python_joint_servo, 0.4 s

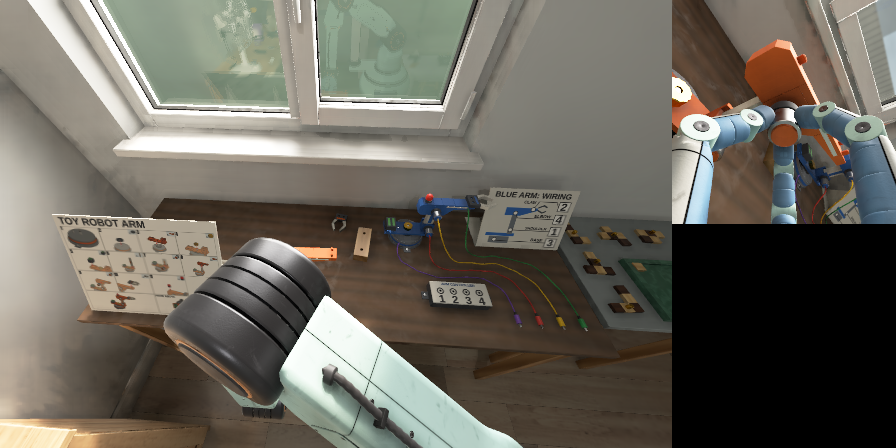R joints -68 50 126 67 -95 55, 330 347 156, 100 1 -7, 4 -85 52, 20, tips 0 -17 145, 15 9 145, -17 9 146. Torso joints 202. Base. Camera 52 215 724, 63 4 -78, 6 -100 0
arm.servo_j([-1.179, 0.868, 2.202, 1.165, -1.658, 0.956])
arm.gripper.move(0.020)
arm.move_thumb(0.000, -0.017, 0.145)
arm.move_index(0.015, 0.009, 0.145)
arm.move_middle(-0.017, 0.009, 0.146)
torso.move(0.202)
base.move(0.000, 0.000, 0.000)

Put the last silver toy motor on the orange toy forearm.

arm.servo_j([-1.144, 0.864, 2.184, 1.130, -1.646, 0.937])
arm.gripper.move(0.005)
arm.move_thumb(0.000, 0.006, 0.132)
arm.move_index(-0.015, -0.007, 0.123)
arm.move_middle(0.014, -0.008, 0.122)
